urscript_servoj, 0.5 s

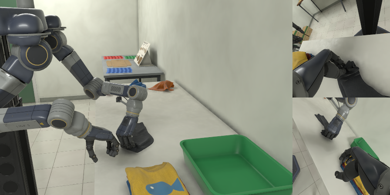R joints -29 -43 58 125 68 -69 -51, 280 -283 917, 8 5 -100, 85 53 9, 41, tips 15 19 124, 21 75 125, 4 75 125, -12 76 122, -27 78 110. L joints -8 38 -47 65 51 -92 -89, 389 -62 830, 18 15 -97, 73 64 23, 3, tips 15 -36 126, 23 -53 126, 4 -53 126, -13 -48 122, -27 -49 109. Torso joints 650. Base. Camera 300 -1071 1377, 17 94 -31, 98 -18 -1
servoj([-0.5129, -0.7559, 1.0164, 2.1897, 1.1845, -1.1989, -0.8876]) # right
rq_move(146) # right
set_thumb([0.015, 0.019, 0.124]) # right
set_index([0.021, 0.075, 0.125]) # right
set_middle([0.004, 0.075, 0.125]) # right
set_ring([-0.012, 0.076, 0.122]) # right
set_little([-0.027, 0.078, 0.110]) # right
servoj([-0.1335, 0.6696, -0.8244, 1.1314, 0.8841, -1.6084, -1.5493]) # left
rq_move(248) # left
set_thumb([0.015, -0.036, 0.126]) # left
set_index([0.023, -0.053, 0.126]) # left
set_middle([0.004, -0.053, 0.126]) # left
set_ring([-0.013, -0.048, 0.122]) # left
set_little([-0.027, -0.049, 0.109]) # left
set_torso([0.650])
set_base([0.000, 0.000, 0.0000])

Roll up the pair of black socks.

rq_move(144) # right
set_ring([-0.012, 0.075, 0.122]) # right
set_little([-0.027, 0.077, 0.110]) # right
servoj([-0.0913, 0.7200, -0.6990, 0.9727, 1.1090, -1.6899, -1.7243]) # left
rq_move(255) # left
set_thumb([0.018, -0.063, 0.115]) # left
set_index([0.020, -0.039, 0.120]) # left
set_middle([0.005, -0.045, 0.123]) # left
set_ring([-0.012, -0.047, 0.122]) # left
set_little([-0.028, -0.050, 0.109]) # left
set_base([0.000, 0.000, 0.0001])
